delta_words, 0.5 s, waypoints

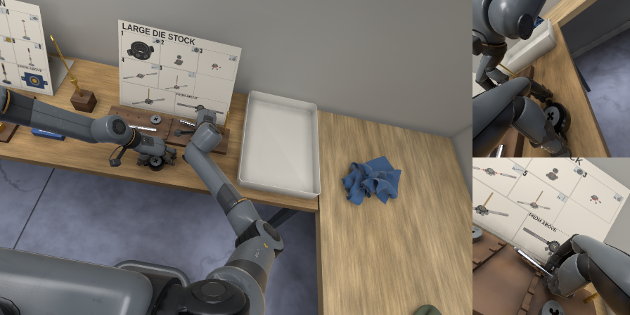R 8 841 571, -12 97 23, 14 -21 97, 7, tips 17 35 123, 25 59 124, 6 58 124, -13 42 57. L -132 860 419, 1 100 0, -98 1 -19, 95, tips 17 9 123, 29 -101 125, 6 -104 124, -13 -40 66. Base. Camera 882, 16 87 47, 98 -18 0

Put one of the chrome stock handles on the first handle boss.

R right 0 tipaway 0 close 7t505533483i499483493m500483491r500500500 L down 1 close 17t500493500i499510499m500512500r500500500 B500500500
